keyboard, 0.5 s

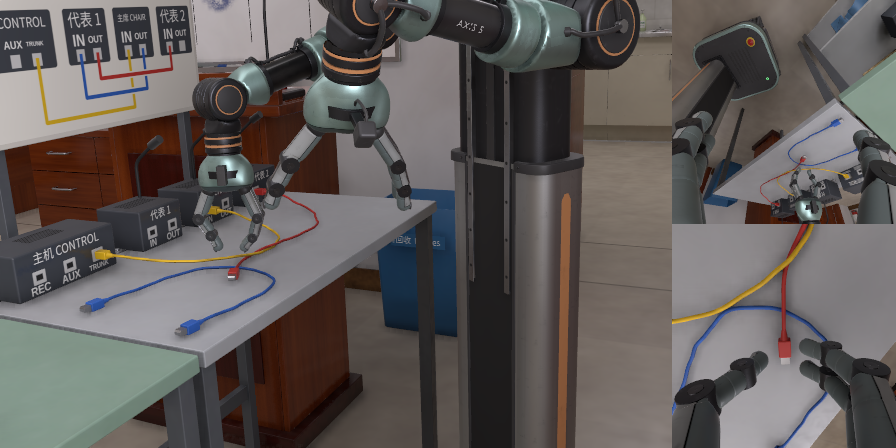R -194 353 1245, 0 100 -4, 100 0 -3, 28, tips 0 -23 146, 12 22 147, -12 22 147. L -8 195 852, -13 93 34, -98 -7 -19, 126, tips 0 75 145, 12 -74 147, -12 -74 147. Base. Camera 1194, -1 26 97, 100 6 0

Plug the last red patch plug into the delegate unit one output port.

R> d1 f35 s3 x1
